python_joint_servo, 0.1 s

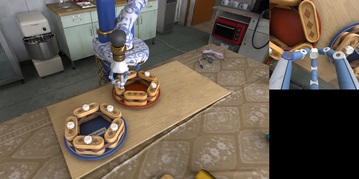R joints -4 42 -53 99 39 59 16, 451 -269 154, 0 -1 -100, 18 -98 1, 27, tips 0 -21 146, 18 10 146, -19 11 147. Torso joints 512. Base. Camera 1100 -638 706, -64 45 -62, 58 81 -1
arm.servo_j([-0.062, 0.735, -0.932, 1.734, 0.673, 1.022, 0.278])
arm.gripper.move(0.027)
arm.move_thumb(0.000, -0.021, 0.146)
arm.move_index(0.018, 0.010, 0.146)
arm.move_middle(-0.019, 0.011, 0.147)
torso.move(0.512)
base.move(0.000, 0.000, 0.000)

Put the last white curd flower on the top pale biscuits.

arm.servo_j([-0.157, 0.763, -0.944, 1.683, 0.684, 1.068, 0.430])
arm.gripper.move(0.011)
arm.move_thumb(0.000, -0.018, 0.145)
arm.move_index(0.015, 0.008, 0.145)
arm.move_middle(-0.016, 0.009, 0.145)
